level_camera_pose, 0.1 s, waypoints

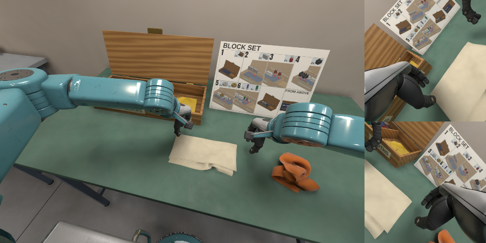R 231 405 264, -2 100 -8, 21 8 97, 34, tips 15 22 124, 21 71 126, 4 72 125. L -3 415 339, -4 100 -8, -45 -9 -89, 35, tips 16 -22 124, 21 -71 125, 4 -72 126. Base. Head 12 48. Camera 492, 0 74 67, 100 0 0
R558601316498600492521508597034t500500500i500500500m500500500 L499604335496600492455491411035t500500500i500500500m500500500 B500500500 E500500

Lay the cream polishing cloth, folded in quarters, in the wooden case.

R558601315498600492521509597035 L499603335496600492455491411035t500500501i500499500 B500501500
